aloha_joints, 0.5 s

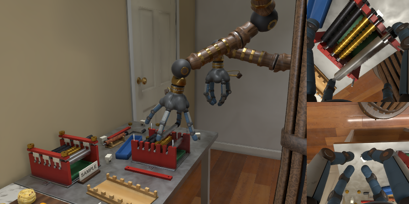R joints -58 -5 31 109 2 -105 -44, 464 -76 981, 0 -1 -100, 32 95 -1, 31, tips 0 -25 178, 26 0 179, 0 26 178, -26 0 179. L joints -70 58 140 113 -27 -58 44, 430 270 913, 18 10 -98, 47 -88 0, 194, tips 0 107 180, 116 0 177, 0 -107 180, -124 0 174. Torso joints 669. Base. Camera -462 944 1309, 81 -54 -23, -56 -83 -3
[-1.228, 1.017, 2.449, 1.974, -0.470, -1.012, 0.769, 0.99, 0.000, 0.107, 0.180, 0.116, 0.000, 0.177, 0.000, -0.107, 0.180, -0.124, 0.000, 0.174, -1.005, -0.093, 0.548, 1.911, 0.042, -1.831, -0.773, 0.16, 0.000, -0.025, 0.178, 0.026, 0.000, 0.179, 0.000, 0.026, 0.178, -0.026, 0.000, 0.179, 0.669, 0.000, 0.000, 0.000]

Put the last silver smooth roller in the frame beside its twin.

[-1.225, 1.001, 2.465, 1.902, -0.454, -0.957, 0.781, 0.92, 0.000, 0.080, 0.185, 0.116, 0.000, 0.177, 0.000, -0.066, 0.186, -0.129, 0.000, 0.171, -1.005, -0.094, 0.548, 1.912, 0.043, -1.831, -0.773, 0.16, 0.000, -0.026, 0.178, 0.027, 0.000, 0.179, 0.000, 0.025, 0.178, -0.026, 0.000, 0.179, 0.669, 0.000, 0.000, 0.000]
